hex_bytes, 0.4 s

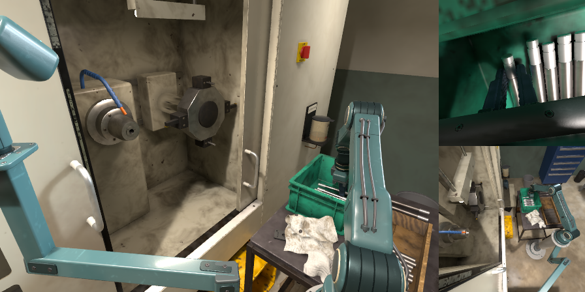R 502 593 836, 21 97 9, -65 21 -73, 16. Camera 1418, 0 42 91, 100 0 0

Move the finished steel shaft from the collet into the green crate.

7FC80280A800800800C43
